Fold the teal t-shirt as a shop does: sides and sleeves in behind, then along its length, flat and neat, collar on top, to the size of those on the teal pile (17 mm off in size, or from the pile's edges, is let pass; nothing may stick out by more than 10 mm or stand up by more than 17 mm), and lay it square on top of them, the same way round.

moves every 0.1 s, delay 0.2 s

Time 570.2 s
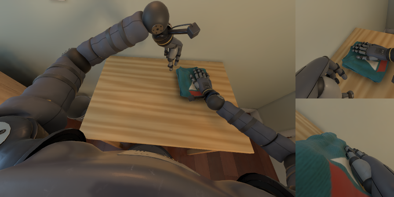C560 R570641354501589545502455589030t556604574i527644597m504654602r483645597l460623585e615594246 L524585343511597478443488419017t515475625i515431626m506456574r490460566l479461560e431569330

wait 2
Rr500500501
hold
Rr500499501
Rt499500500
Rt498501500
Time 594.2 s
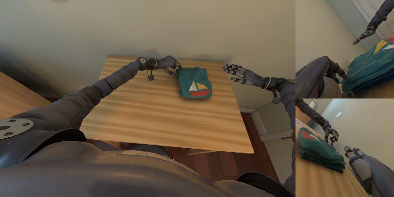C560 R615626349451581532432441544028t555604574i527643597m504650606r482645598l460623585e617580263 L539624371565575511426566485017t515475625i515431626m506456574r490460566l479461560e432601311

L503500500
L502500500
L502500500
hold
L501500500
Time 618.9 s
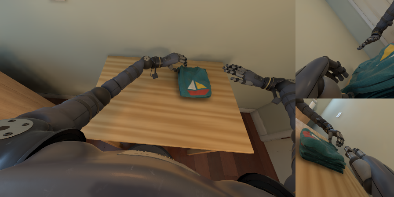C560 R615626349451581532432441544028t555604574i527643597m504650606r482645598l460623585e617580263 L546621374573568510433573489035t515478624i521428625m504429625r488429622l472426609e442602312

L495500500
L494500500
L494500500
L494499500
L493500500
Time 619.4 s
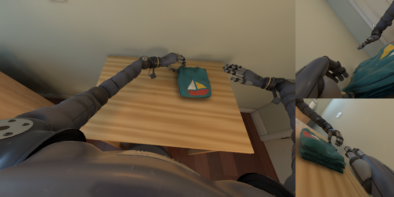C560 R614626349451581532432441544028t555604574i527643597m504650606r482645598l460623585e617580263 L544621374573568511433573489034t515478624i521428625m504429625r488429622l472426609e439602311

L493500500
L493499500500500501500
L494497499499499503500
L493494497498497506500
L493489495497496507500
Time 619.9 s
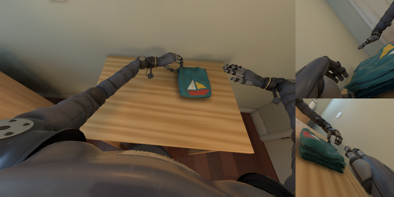C560 R615626349451581532432441544028t555604574i527643597m504650606r482645598l460623585e617580263 L540620374572568511433573489034t515478624i521428625m504429625r488429622l472426609e436602311

L493485493497495507500
L494483491497495507500
L494483490497496507500e475468516
L494483489496495508500e477463518
L493483489494494508500e481462517
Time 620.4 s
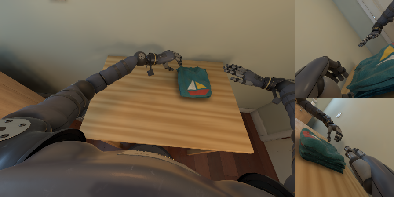C560 R615626349451581532432441544028t555604574i527643597m504650606r482645598l460623585e617580263 L536615372562577512425564480034t515478624i521428625m504429625r488429622l472426609e425594316

L494484489492493508500e486466513
L494484489491491508500e492475509
L495485489490490508500
L495485489490490508500
L495485489490490508500
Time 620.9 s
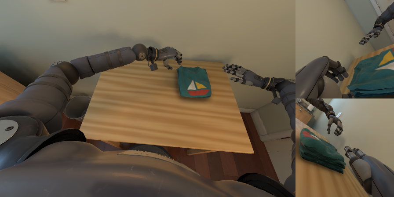C560 R615626349451581532432441544028t555604574i527643597m504650606r482645598l460623585e617580263 L533607366549587510420549465034t515478624i521428625m504429625r488429622l472426609e416577323

L495486488490490508500
L495486488491491508500
L495486488491491508500
L496486488491492508500
L496487487492492507500
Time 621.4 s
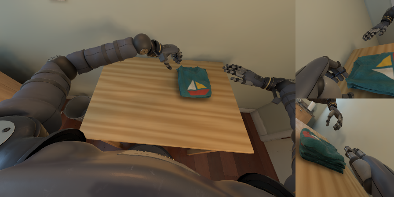C560 R615626349451581532432441544028t555604574i527643597m504650606r482645598l460623585e617580263 L529599359534594501423529444034t515478624i521428625m504429625r488429622l472426609e416573325

L496488487493492507500
L496488487493493507500
L497489488492493506500
L498489488493494506500
L497490489494494506500
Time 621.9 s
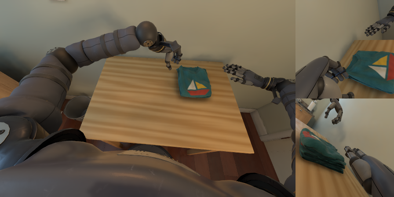C560 R615626349451581532432441544028t555604574i527643597m504650606r482645598l460623585e617580263 L527593353523597493429512430034t515478624i521428625m504429625r488429622l472426609e420566328

L497490489494494505500
L498492490494495505500
L498492491495496504500
L498493492496496504500
L498494493497497503500
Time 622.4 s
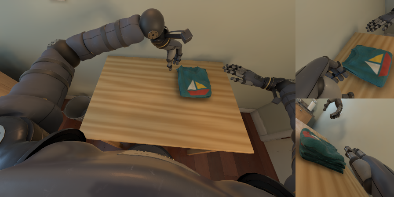C560 R615626349451581532432441544028t555604574i527643597m504650606r482645598l460623585e617580263 L525587346514597482438495422034t515478624i521428625m504429625r488429622l472426609e424561331

L499497496498498502500
hold
L500500500
hold
R499500500
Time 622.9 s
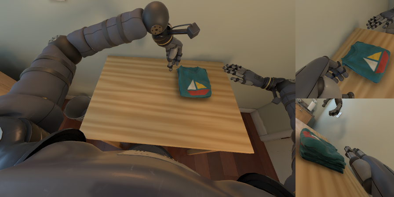C560 R615626349451581532432441544028t555604574i527643597m504650606r482645598l460623585e617580263 L524585343511597478443488419034t515478624i521428625m504429625r488429622l472426609e427559332

R495500503500500499500
R490499505499500499500
R487499507499500498500
R486500508499500498500
R484500508499500498500
R483499508499500498500
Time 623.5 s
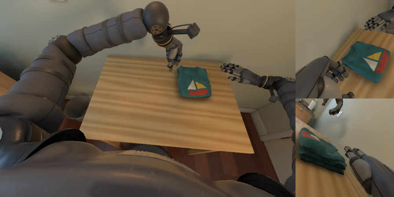C560 R611626351452582531431443545028t555604574i527643597m504650606r482645598l460623585e617581262 L524585343511597478443488419034t515478624i521428625m504429625r488429622l472426609e427559331

R482499508498500498500
R482499508498500498500m500499500
R481499508499500498500m500503496
R480500506499500497500
R479501505498500497500
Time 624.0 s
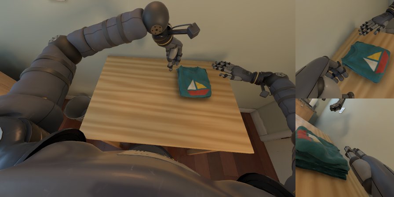C560 R602626356455585529429447546028t555604574i527643597m504649607r482645598l460623585e617581262 L524585343511597478443488419034t515478624i521428625m504429625r488429622l472426609e427559332

R479501504499500498500
R478503504499500498500
R478506503499500498500
R482507503499500498500
R487509501499500498500
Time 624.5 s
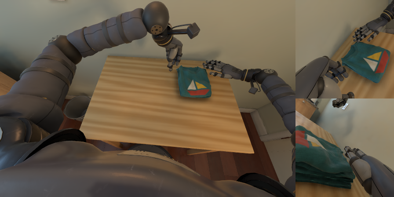C560 R592626358459587527427451547028t555604574i527643597m504650607r482645598l460623585e617582262 L524585343511597478443488419034t515478624i521428625m504429625r488429622l472426609e427559332

R494509501
R498510500
R501512500
R501513500
R501512500
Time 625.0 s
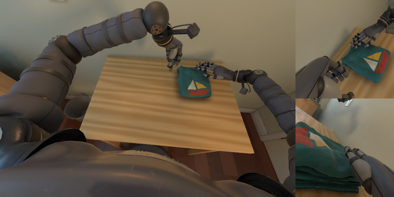C560 R585632359462589525425454548028t555604574i527643597m504650606r482645598l460623585e616583262 L524585343511597478443488419034t515478624i521428625m504429625r488429622l472426609e427559332

R501510500
R501509500
R501508500
R501507500
R500505500
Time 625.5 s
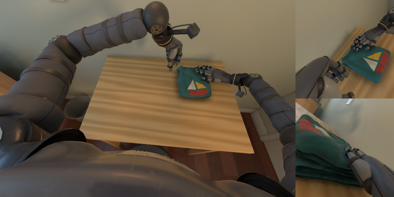C560 R586638359462589525425454548028t555604574i527643597m504650606r482645598l460623585e613586264 L524585343511597478443488419034t515478624i521428625m504429625r488429622l472426609e427559332

R500505500
R500504500m500499500
R500504500m500504495
R501503499m500505493
R501502499m500506491
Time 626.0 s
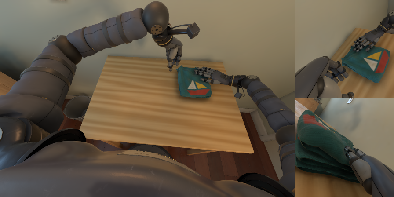C560 R586641359461589525425454548028t555604574i527643597m505650607r482645598l460623585e612587265 L524585343511597478443488419034t515478624i521428625m504429625r488429622l472426609e427559332

Rm500501496
Rm500502495
Rm500501497
Rm500501500
R500501500
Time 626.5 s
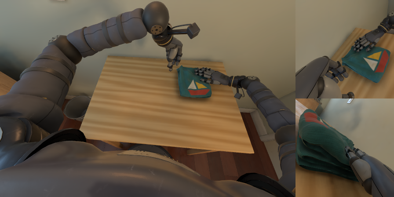C560 R586642359462589525425454548029t555604574i527643597m505653602r482645598l460623585e612587265 L524585343511597478443488419034t515478624i521428625m504429625r488429622l472426609e427559332

R500502500
R500503500m500499501r500500499
R501503500
R501504500r500499500
R501504500
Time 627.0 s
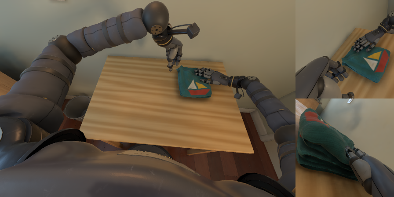C560 R586642359462589525425454548030t555604574i527643597m505654601r482645597l460623585e612588265 L524585343511597478443488419034t515478624i521428625m504429625r488429622l472426609e427559332

R501504500
hold
hold
R500502500
R500502500499500499500t499500501
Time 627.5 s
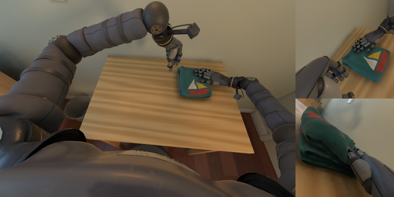C560 R587643359461589525426454548030t555604574i527644596m504653602r482645597l460623585e611588266 L524585343511597478443488419034t515478624i521428625m504429625r488429622l472426609e427559332

Rt498500501
Rt498500501i500499501r500500502
Rt498500501
hold
Rt498500501
Rr500499501
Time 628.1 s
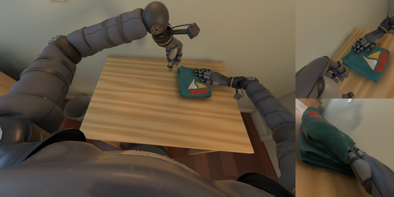C560 R587643359462589525425454548029t553605574i527644596m505653602r482646597l460623585e611588266 L524585343511597478443488419034t515478624i521428625m504429625r488429622l472426609e427559332

Rr500499500
Rr500499500
R500502500r500499501
hold
R501503500i500499501
hold
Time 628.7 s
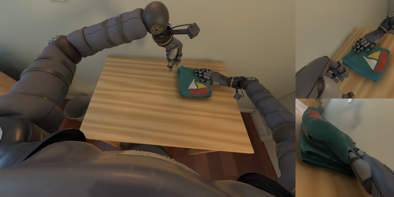C560 R587644359462589525425454548029t552605574i527644597m504653602r482645597l460623585e611588266 L524585343511597478443488419034t515478624i521428625m504429625r488429622l472426609e427559332

hold
Rt499500500
Ri499499502
hold
Rt499500501
Rt500500501
R500499500t499500501i500499501
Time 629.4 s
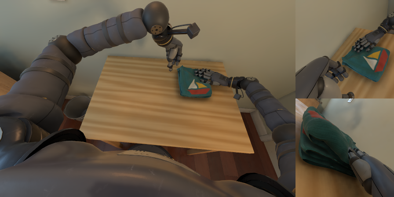C560 R587644359462589525425454548029t551605574i526644597m504653602r482645597l460623585e611588266 L524585343511597478443488419034t515478624i521428625m504429625r488429622l472426609e427559332

R500496500t500499501
R500494500
R500493501
R501491501t499501500
R500490500t500501500i500500499r500500499
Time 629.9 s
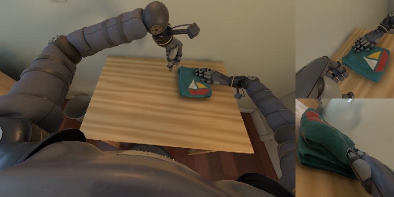C560 R587642359462589525425455548029t551605575i526643598m505653602r482644598l460623585e612587265 L524585343511597478443488419034t515478624i521428625m504429625r488429622l472426609e427559332

R500489500t502500500r500501499
R499489500t504499500
R500490500
R500490499
R500490499t501500500
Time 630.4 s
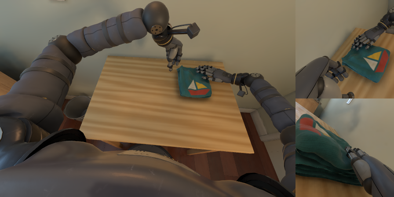C560 R587637359462589525425455549029t555604575i526643597m505653602r482645597l460623585e614585264 L524585343511597478443488419034t515478624i521428625m504429625r488429622l472426609e427559332

R499490497t501500500
R498489492t499500500
R498489486
R497490481
R497491477t501500500
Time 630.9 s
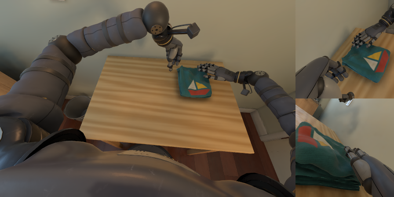C560 R587631357462589525425455549029t555604575i526643597m505653602r482645597l460623585e617583261 L524585343511597478443488419034t515478624i521428625m504429625r488429622l472426609e427559331

R496493476
R496497477
R496501477
R496503476t501500500
R496506476
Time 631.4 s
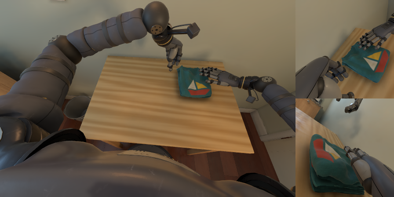C560 R585628345462589525425455549030t556604575i526643597m505653602r482645597l460623585e623580249 L524585343511597478443488419034t515478624i521428625m504429625r488429622l472426609e427559332

R496508478t499500500
R497509484t497501500
R499509490
R500509495t499501500
R501510498
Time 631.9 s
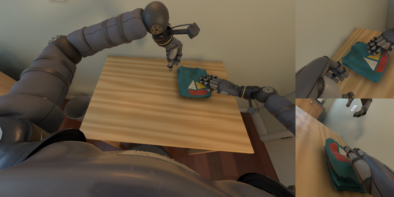C560 R583632334462589525425455548029t555604575i526643597m505653602r482645597l460623585e626578239 L524585343511597478443488419034t515478624i521428625m504429625r488429622l472426609e427559332

R501511500
R501511500
R501510500t500500499
R501508500t499500500
R501507500t499500500
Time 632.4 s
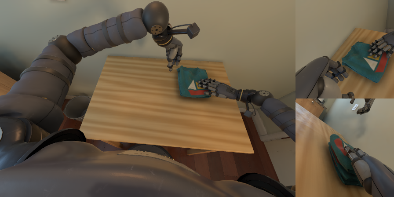C560 R583637333462589525425455548029t556604574i526643597m505653602r482645597l460623585e625581238 L524585343511597478443488419034t515478624i521428625m504429625r488429622l472426609e427559332

R501507500t499500500
R501507500t499501500
R501506500t501500500
R501505500t501500500i501500500
R501505499
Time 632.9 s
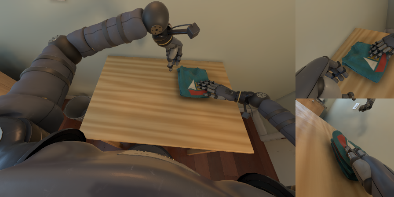C560 R584641333462589525425455548029t555604574i526643596m505653602r482645597l460623585e624583239 L524585343511597478443488419034t515478624i521428625m504429625r488429622l472426609e427559332

R501505499t499500500
R501505500i500500502r500499501
R501505500
hold
Ri500498503m499499502r499498502
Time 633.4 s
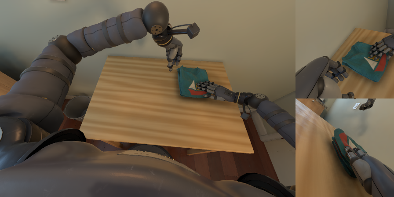C560 R585643333462589525425454548031t556604574i527645595m505654601r483646596l460623585e624584239 L524585343511597478443488419034t515478624i521428625m504429625r488429622l472426609e427559332

R501503500
Ri500498502
R500503500i500499501m500498502
Rm500498502r499498502l501500500
Rr499498503
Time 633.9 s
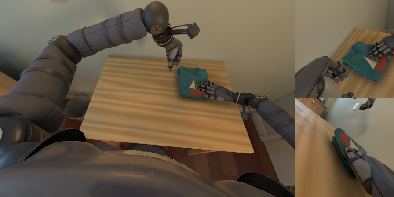C560 R585643333461589525425454548030t556604574i527644597m504654601r482645597l460623585e624584239 L524585343511597478443488419034t515478624i521428625m504429625r488429622l472426609e427559332

Ri500500499
Ri500500499m500498502
Ri501500498r500497502
hold
Ri500500498l499500500
Ri500501497
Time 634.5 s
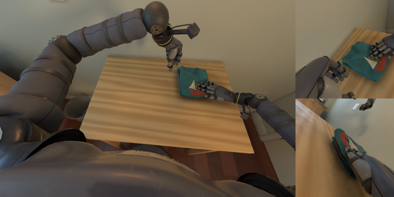C560 R585643333461589525425454548030t556604574i527643597m504653602r482645598l461623585e624584239 L524585343511597478443488419034t515478624i521428625m504429625r488429622l472426609e427559332

Ri500502496l499500501
Ri501503494
Ri501503493l500499501
Ri501504492r500499503
hold
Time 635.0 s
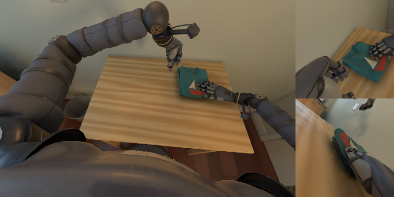C560 R585643333461589525425454548031t556604574i527646595m504653602r482644597l460623585e624584239 L524585343511597478443488419034t515478624i521428625m504429625r488429622l472426609e427559332

Ri500501498
Ri499498504r499499501
Ri499497506
Rr499500500
Ri500496506
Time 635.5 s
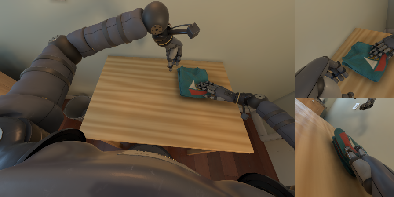C560 R585643333461589525425454548032t556604574i527648590m504654601r482645598l460623585e624584239 L524585343511597478443488419034t515478624i521428625m504429625r488429622l472426609e427559332

Ri500496506r500500499
Ri500496505m500498503r500500499
Ri499496504r500500499
Ri499497503r500500499
Rr500500498l501500500
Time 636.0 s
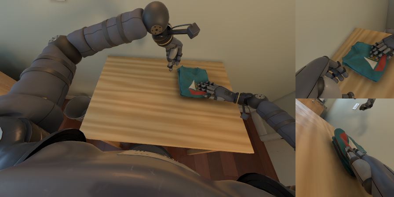C560 R585643333461589525425454548030t556604574i527644597m504654602r482645598l460623585e624584239 L524585343511597478443488419034t515478624i521428625m504429625r488429622l472426609e427559332

Rr500500497
Rr499501496
Rr499501495l499500500
Rr500500499
Rm500498501r500502498
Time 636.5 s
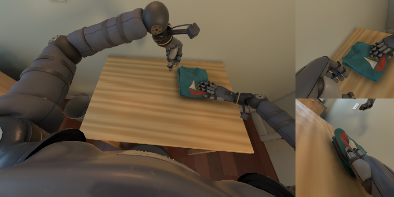C560 R585643333461589525425454548030t556604574i527644597m504653602r482646595l461623585e624584239 L524585343511597478443488419034t515478624i521428625m504429625r488429622l472426609e427559332

Rr500502499
Rr500500501
Rm499498502r500499503
Rr500498504l500499501
Ri499497503m499498503r500497505
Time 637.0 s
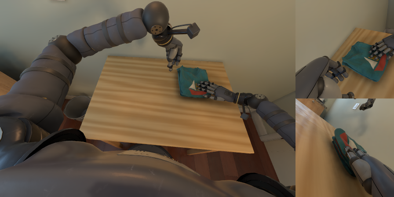C560 R585643333461589525425454548030t556604574i527644597m505653601r482648593l460623585e624584239 L524585343511597478443488419034t515478624i521428625m504429625r488429622l472426609e427559332

Rr501497504l501499501
Rr501497504
Rr501497503
Rm500498502
R501502500i499498503
R501501500
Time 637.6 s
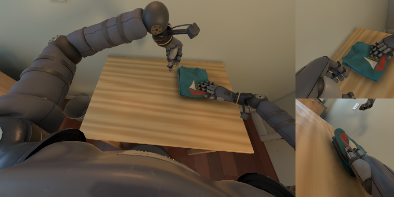C560 R585643333461589525425454548029t556604574i527643597m504653602r482645597l461622585e624584239 L524585343511597478443488419034t515478624i521428625m504429625r488429622l472426609e427559332

R501499500
R500497500r500498502l499500500
R500496500
R501495500i499499501
R501493500
